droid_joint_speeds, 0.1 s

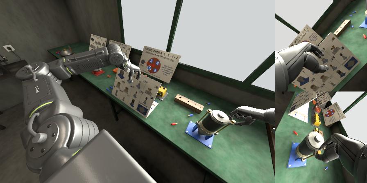R joints 99 48 -107 89 111 -45 -26, 579 -170 248, 0 0 -100, 53 85 0, 5, tips 13 26 105, 13 52 105, 6 37 61, -8 34 55, -18 33 50. L joints 110 90 -101 122 80 -64 25, 454 357 317, 0 0 -100, -98 18 0, 33, tips 12 -16 105, 20 -62 105, 5 -63 106, -8 -34 55, -18 -33 50. Torso joints 749. Base. Camera 116 53 662, 55 45 -70, 64 -77 0

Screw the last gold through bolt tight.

[0.03, 0.01, -0.04, 0.05, -0.08, 0.05, 0.16, 1.00, 0.001, 0.025, 0.001, 0.009, -0.028, 0.003, 0.000, 0.000, 0.000, 0.000, 0.000, 0.000, 0.000, 0.000, 0.000, 0.00, 0.00, 0.00, 0.00, 0.00, 0.00, 0.00, 0.58, 0.000, 0.000, 0.000, 0.000, 0.000, 0.000, 0.000, 0.000, 0.000, 0.000, 0.000, 0.000, 0.000, 0.000, 0.000, 0.000, 0.000, 0.000, 0.00]
